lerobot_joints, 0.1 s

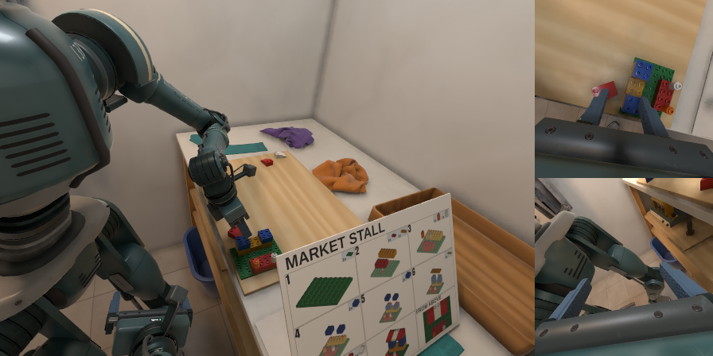R joints 3 37 -43 109 -86 75 -67, 191 -41 851, -48 77 -42, 87 36 -35, 110. L joints 38 38 -72 128 26 -108 -72, 346 154 888, 32 20 -93, 55 -83 1, 49. Torso joints 464. Base. Camera 413 -305 1361, -2 82 -57, 99 8 8
{"right_j1.pos": 3.1, "right_j2.pos": 37.4, "right_j3.pos": -43.4, "right_j4.pos": 109.1, "right_j5.pos": -85.7, "right_j6.pos": 75.4, "right_j7.pos": -66.7, "right_grip.pos": 100, "left_j1.pos": 37.6, "left_j2.pos": 37.6, "left_j3.pos": -71.5, "left_j4.pos": 128.3, "left_j5.pos": 26.5, "left_j6.pos": -107.7, "left_j7.pos": -71.8, "left_grip.pos": 45, "t1.pos": 463.6, "forward.pos": 0.0, "left.pos": 0.0, "turn_left.pos": 0.0}

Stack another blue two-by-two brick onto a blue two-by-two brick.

{"right_j1.pos": 3.1, "right_j2.pos": 37.4, "right_j3.pos": -43.4, "right_j4.pos": 109.1, "right_j5.pos": -85.7, "right_j6.pos": 75.4, "right_j7.pos": -66.7, "right_grip.pos": 100, "left_j1.pos": 33.9, "left_j2.pos": 46.6, "left_j3.pos": -64.1, "left_j4.pos": 131.9, "left_j5.pos": 33.4, "left_j6.pos": -106.7, "left_j7.pos": -66.2, "left_grip.pos": 45, "t1.pos": 463.6, "forward.pos": 0.1, "left.pos": -0.1, "turn_left.pos": 0.0}
